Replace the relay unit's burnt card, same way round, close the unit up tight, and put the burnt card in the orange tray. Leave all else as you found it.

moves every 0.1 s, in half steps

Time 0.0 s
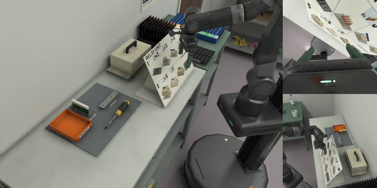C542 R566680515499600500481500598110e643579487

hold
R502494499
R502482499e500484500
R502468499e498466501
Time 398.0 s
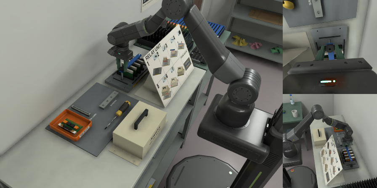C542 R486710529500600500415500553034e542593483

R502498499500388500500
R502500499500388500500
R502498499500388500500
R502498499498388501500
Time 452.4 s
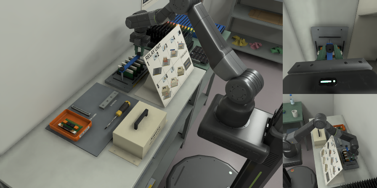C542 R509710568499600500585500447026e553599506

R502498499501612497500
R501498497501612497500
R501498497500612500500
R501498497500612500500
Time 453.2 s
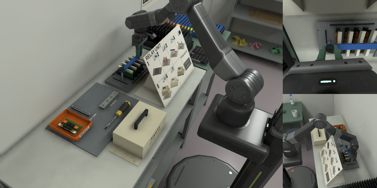C542 R509710568500600500451500413026e553599506

hold
hold
R501498497500500500510
R501498497500500500508
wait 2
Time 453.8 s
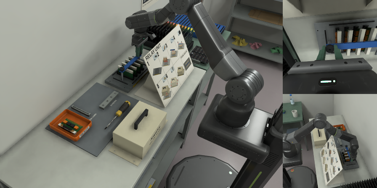C542 R509710568500600500450500414036e553599506

hold
hold
R502498499500492500500
R502498499500454500500
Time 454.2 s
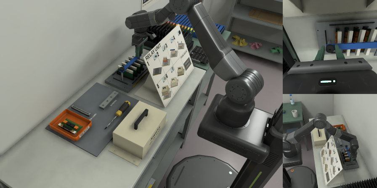C542 R510710568500600500455500410034e553599506

R501498497500412500500
R499498498500392500500
R499498498501390502500
R501498497501388502500
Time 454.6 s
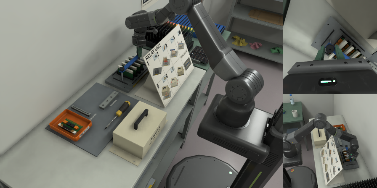C542 R509710568500600500522500402034e553599505

R503498497500388500500
R502498499500388500500
R500498500500388500500
R501498497500388500500
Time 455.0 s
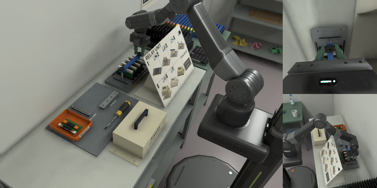C542 R509710569500600500592500460034e553599505

R501498497500388500500
R501498497498388501500
R501498497500388500500
R501500497500388500500
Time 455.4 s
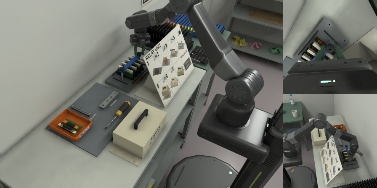C542 R510710568500600500591500541034e553599506

R501498497500390500500
R502498499500390500500
R502498499500388500500
R501498497500388500500
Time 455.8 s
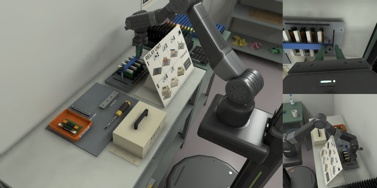C542 R510710569500600500531500595034e553599506

R499498498500388500500
R499498498500388500500
R501498497500388500500
R501498497500388500500
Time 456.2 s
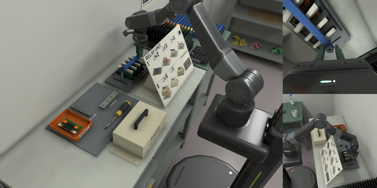C542 R509710568500600500460500592034e553599506

R501498497500388500500
R501498497500388500500
R501498497498388501500
R502498499499388503500
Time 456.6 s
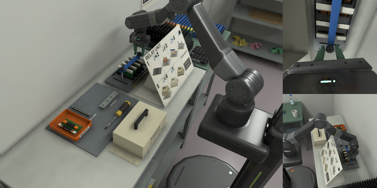C542 R509710568500600500402501522034e553599505

R502500499501388502500
R501498497500390500500
R501498497500396500500
R499498498500434500500
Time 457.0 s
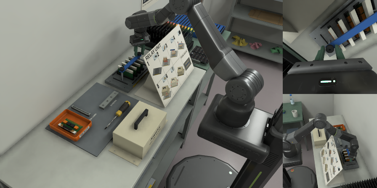C542 R510710568500600500415500448034e553599506

R501498497500476500500
R501498497
R502498499501500502466
hold
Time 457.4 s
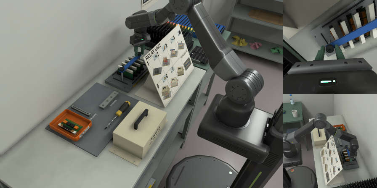C542 R510710569500600500417500444034e553599506

hold
hold
hold
hold
R501498497500508500500
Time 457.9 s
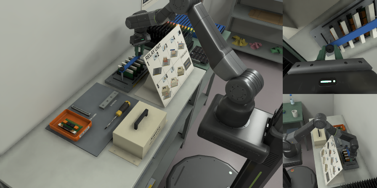C542 R509710568500600500417500445026e553599506

R501498497500546500500
R501498497499588498500
R501498497499608498500
R501498497499612498500
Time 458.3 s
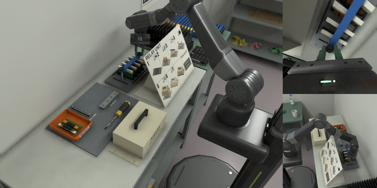C542 R509710568500600500400500505026e553599506

R501498497501612497500
R501498497501612497500
R501498497499612498500
R501498497500612500500
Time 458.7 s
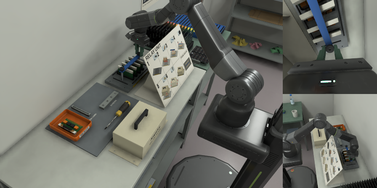C542 R510710568500600500429500570026e553599505

R501498497500612500500
R501498497499612498500
R501498497499612498500
R501498497500612500500
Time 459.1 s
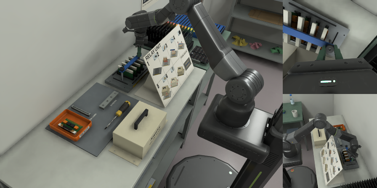C542 R510710568500600500514500599026e553599506

R501498497500612500500
R501498497500614500500
R501498497500616500500
R501498497500614500500
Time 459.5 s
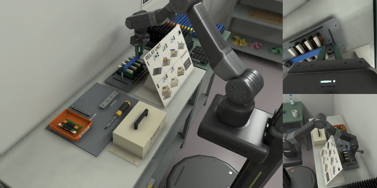C542 R510710568500600500576500565026e553599506

R499498498500614500500
R500498500500616500500
R501498497500616500500
R501498497500616500500
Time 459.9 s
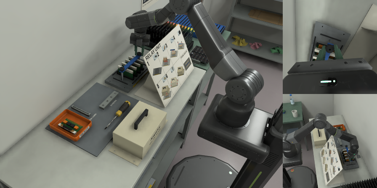C542 R510710568500600500598500478027e553599506

R501498497502616499500
R502498499502606499500
R501498497500568500500
R501498497500528500500
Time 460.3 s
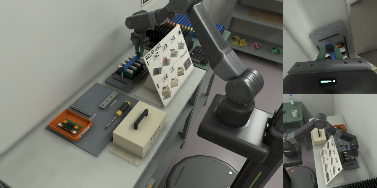C542 R509710568500600500568500427027e553599506

hold
hold
R501498497500534500500
R501498497500562500500
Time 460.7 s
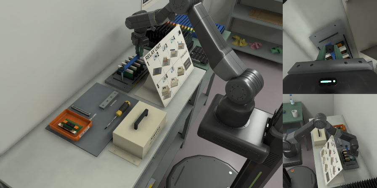C542 R509710568500600500554500416026e553599505

R502498499500546500500
R502498499500518500500
hold
hold
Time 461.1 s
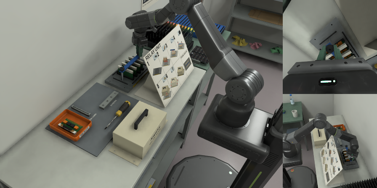C542 R510710568500600500543500410025e553599506

R501498497500534500500
R501498497500562500500
R501498497500550500500
R501498497500522500500
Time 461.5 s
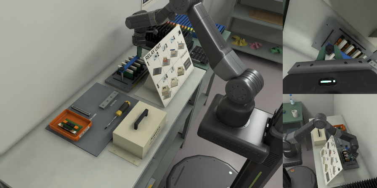C542 R510710568500600500516500401027e553599506

hold
hold
R501498497500504500513
hold
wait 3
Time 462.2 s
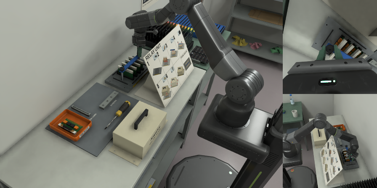C542 R510710568500600500515500401027e553599506

hold
hold
hold
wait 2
R499478496500498500500
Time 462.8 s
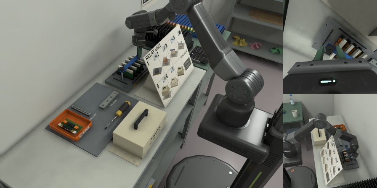C542 R510710568500600500513500401040e553599506

R496458489500490500500
R483456459500466500500
R471472427500442500500
R462482409500428500500
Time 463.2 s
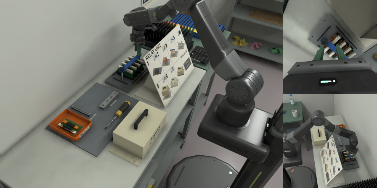C542 R506703560500600500536500407040e553593499

R460488402500420500500
R457492401500418500500
R457492401500418500500
R459492400498418501500
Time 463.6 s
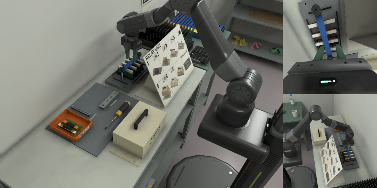C542 R498701542500600500578500438040e550588487

R459490400498418501500
R460492402500418500500
R458492403500418500500
R458492403498418501500
